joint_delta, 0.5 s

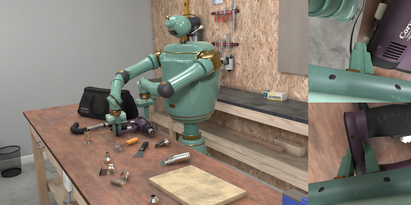R joints 77 8 -99 61 111 -101 7, 498 -83 18, -10 -17 -98, -98 18 6, 19. L joints 70 -5 -94 98 105 -110 41, 270 -99 68, -6 0 -100, 99 -14 -6, 0. Torso joints 426. Base. Camera 1421 1696 613, -55 -81 -21, -82 57 -5

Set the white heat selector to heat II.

R497501498502490503490482 L453764634646486549318580 T501 B500500500
